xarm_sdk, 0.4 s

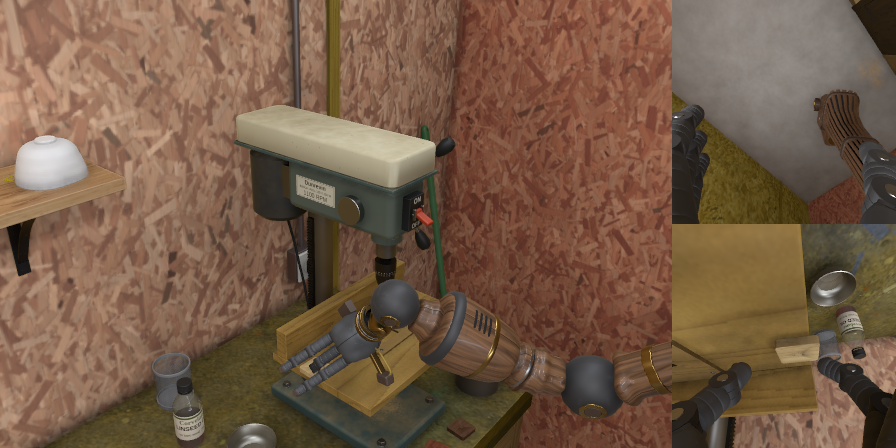R 706 -537 256, 40 -47 -79, 77 64 0, 56, tips 0 -37 145, 23 102 130, 0 37 147, -23 102 130. L 424 602 683, 0 0 -100, 0 -100 0, 126, tips 0 76 145, 23 -74 147, 0 -74 147, -23 -74 147. Camera 726 415 975, -2 -90 -43, -100 2 0
right.set_servo_cartesian([705.5, -536.7, 256.1, 179.9, 38.0, 130.0])
right.set_gripper_position(380)
right.move_thumb(0.0, -37.5, 144.9)
right.move_index(23.0, 102.2, 129.7)
right.move_middle(0.0, 36.6, 146.6)
right.move_ring(-23.0, 102.2, 129.6)
left.set_servo_cartesian([424.5, 602.3, 682.5, 180.0, 0.0, 0.0])
left.set_gripper_position(850)
left.move_thumb(0.0, 75.8, 144.9)
left.move_index(23.0, -74.1, 146.5)
left.move_middle(0.0, -74.1, 146.5)
left.move_ring(-23.0, -74.1, 146.5)

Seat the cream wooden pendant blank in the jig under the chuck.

right.set_servo_cartesian([731.0, -545.9, 242.1, 180.1, 37.9, 135.5])
right.set_gripper_position(383)
right.move_thumb(0.0, -37.8, 144.9)
right.move_index(23.0, 102.5, 129.5)
right.move_middle(0.0, 36.3, 146.5)
right.move_ring(-23.0, 102.5, 129.5)
left.set_servo_cartesian([424.9, 601.9, 682.5, 180.0, 0.0, 0.0])
